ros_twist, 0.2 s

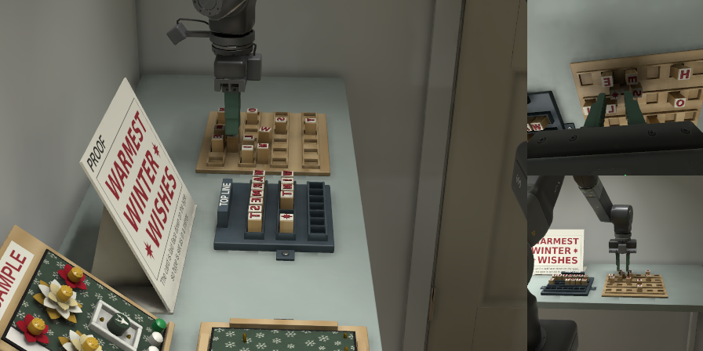R 596 -225 57, 0 0 -100, -1 -100 0, 27. Base. Camera 501 1077 597, 3 -90 -44, -100 -4 1

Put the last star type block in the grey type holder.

twist: {linear: {x: 0.001, y: 0.000, z: -0.059}, angular: {x: 0.00, y: 0.00, z: 0.00}}
gripper: {position: 0.027}
cmd_vel: {linear: {x: 0.000, y: 0.000}, angular: {z: 0.00}}
